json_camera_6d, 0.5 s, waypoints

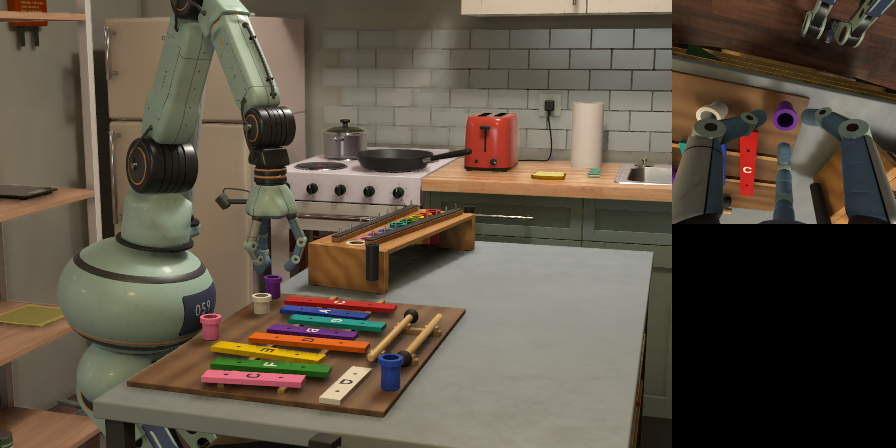R -118 72 1822, 1 98 18, 61 -15 78, 46, tips 0 -31 146, 27 15 147, -26 15 146. Base. Camera 483, -1 -98 -19
{"arm": {"position": [-0.118, 0.072, 1.822], "rotation": [-0.793, -0.106, 0.599, 0.609, -0.149, 0.779], "gripper": 0.046, "thumb": [0.000, -0.031, 0.146], "index": [0.027, 0.015, 0.147], "middle": [-0.026, 0.015, 0.146]}, "base": [0.000, 0.000, 0.000]}

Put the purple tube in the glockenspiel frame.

{"arm": {"position": [-0.117, 0.096, 1.828], "rotation": [-0.792, -0.106, 0.602, 0.611, -0.145, 0.778], "gripper": 0.046, "thumb": [0.000, -0.030, 0.146], "index": [0.027, 0.015, 0.147], "middle": [-0.026, 0.015, 0.146]}, "base": [0.000, 0.000, 0.000]}
